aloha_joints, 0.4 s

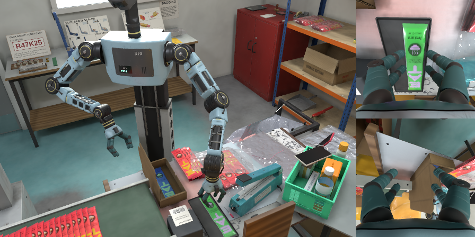R joints 16 53 -76 128 14 -46 -65, 289 -52 153, 31 48 -82, -84 55 0, 70, tips 19 -43 131, 19 43 131, -19 43 131, -19 -43 131. L joints 23 42 -33 60 51 -70 -53, 452 421 57, -1 -1 -100, -58 82 0, 40, tips 19 28 131, 19 -28 131, -19 -28 131, -19 28 131. Torso joints 802. Base. Camera 1362 506 1114, -81 -19 -56, -20 98 -5
[0.397, 0.732, -0.584, 1.053, 0.896, -1.215, -0.930, 0.36, 0.019, 0.028, 0.131, 0.019, -0.028, 0.131, -0.019, -0.028, 0.131, -0.019, 0.028, 0.131, 0.285, 0.930, -1.324, 2.229, 0.239, -0.811, -1.136, 0.62, 0.019, -0.043, 0.131, 0.019, 0.043, 0.131, -0.019, 0.043, 0.131, -0.019, -0.043, 0.131, 0.802, 0.000, 0.000, 0.000]

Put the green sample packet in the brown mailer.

[0.445, 0.635, -0.610, 0.857, 0.871, -1.120, -1.009, 0.36, 0.019, 0.029, 0.131, 0.019, -0.029, 0.131, -0.019, -0.029, 0.131, -0.019, 0.029, 0.131, 0.284, 0.930, -1.324, 2.230, 0.238, -0.812, -1.135, 0.63, 0.019, -0.043, 0.131, 0.019, 0.044, 0.131, -0.019, 0.044, 0.131, -0.019, -0.043, 0.132, 0.802, 0.000, 0.000, 0.000]
